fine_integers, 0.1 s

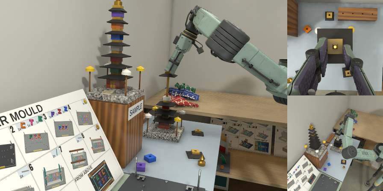R 705 -39 308, 41 7 -91, 16 -99 0, 27. Base. Camera 300 1048 427, 43 -88 -21, -89 -45 5
70484,-3872,30777,-30243,-2492,-6545,2698,0,0,0

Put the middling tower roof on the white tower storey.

70473,-3880,26564,-30259,-2491,-6536,1742,8,6,1
